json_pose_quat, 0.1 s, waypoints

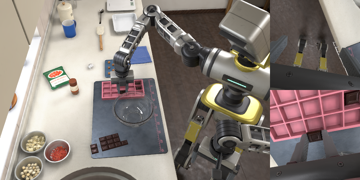R 221 -485 58, 1 0 -100, -65 76 0, 29. L 463 56 228, 0 0 -100, 0 -100 0, 110. Base. Camera 913 60 1011, -56 -38 -73, -56 83 0
{"right": {"position": [0.221, -0.485, 0.058], "rotation": [0.003, -0.344, 0.939, -0.001], "gripper": 0.029}, "left": {"position": [0.463, 0.056, 0.228], "rotation": [0.000, 1.000, 0.000, -0.001], "gripper": 0.110}, "base": [0.000, 0.000, 0.000]}

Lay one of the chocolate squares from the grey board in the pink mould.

{"right": {"position": [0.162, -0.435, 0.055], "rotation": [0.002, -0.338, 0.941, 0.003], "gripper": 0.027}, "left": {"rotation": [0.000, 1.000, 0.000, 0.000]}}
